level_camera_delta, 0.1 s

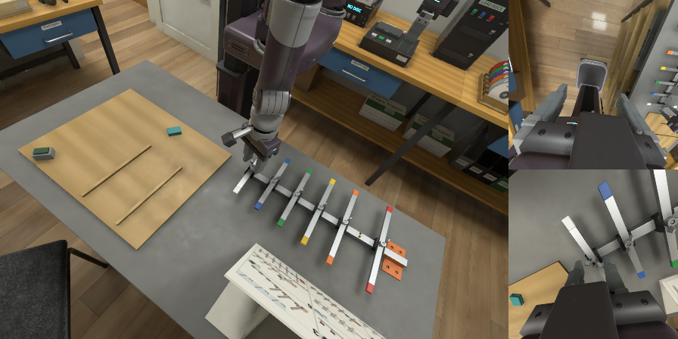R 83 529 391, 0 100 0, 63 0 -77, 38. L 477 271 672, 0 100 0, -55 0 -83, 94. Base. Camera 593, 13 81 57, 99 -16 0

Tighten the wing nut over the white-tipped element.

R500500500500450500500 L500500500500500500500 B500500500
